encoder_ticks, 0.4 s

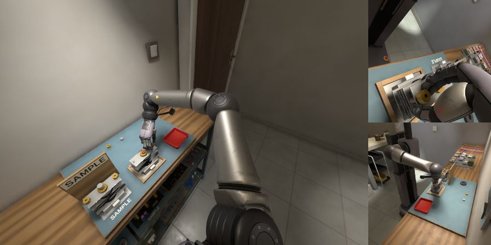R joints 119 47 47 76 150 86 71, 479 -211 120, 0 0 -100, -52 85 0, 24, tips 13 21 104, 20 58 105, 5 58 106, -9 34 56. Torso joints 763. Base. Camera 113 -60 583, 54 -51 -67, -69 -73 0
3401,2583,2582,2910,3757,3031,2857,24,13,21,104,20,58,105,5,58,106,-9,34,56,763,0,0,2048

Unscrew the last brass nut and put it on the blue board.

3641,2764,2403,3215,3613,2596,3502,21,13,24,104,20,55,105,5,53,105,-9,34,55,763,0,0,2048
